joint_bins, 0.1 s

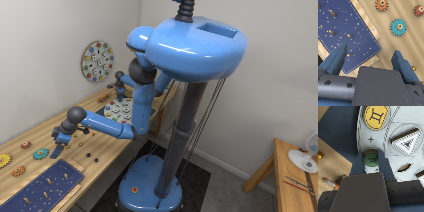R joints -6 11 89 0 -100 127, 501 -168 33, 0 0 -100, -86 51 0, 29. L joints 44 -7 133 -1 -94 1, 356 487 187, 36 38 -85, 72 -70 0, 94. Torso joints 774. Base. Camera -219 734 880, 29 -74 -61, -87 -46 15

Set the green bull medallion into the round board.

128 129 126 127 127 128 107 128 128 128 128 128 128 255 128 128 128 128
